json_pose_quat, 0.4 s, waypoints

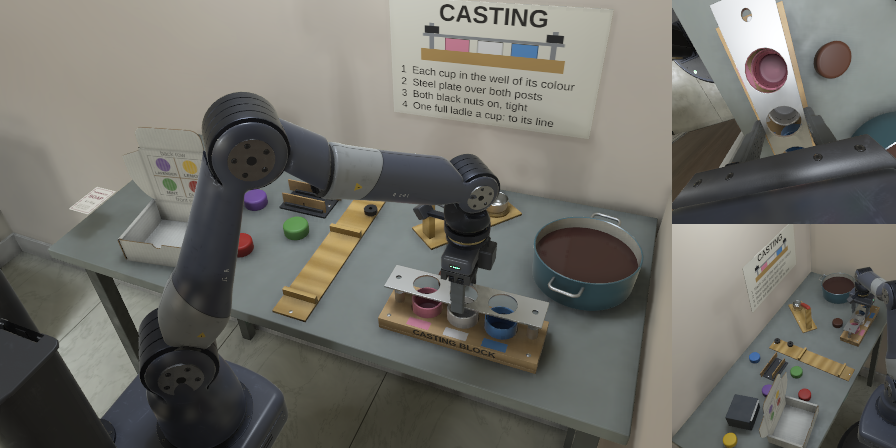R 366 -357 87, 0 0 -100, 100 -3 0, 57. Base. Camera -336 -528 824, 68 39 -62, 42 -90 -10
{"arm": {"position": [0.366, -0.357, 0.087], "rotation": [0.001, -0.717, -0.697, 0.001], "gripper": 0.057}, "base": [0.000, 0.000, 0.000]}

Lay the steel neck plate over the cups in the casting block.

{"arm": {"position": [0.367, -0.358, 0.076], "rotation": [0.004, -0.714, -0.700, -0.009], "gripper": 0.040}}
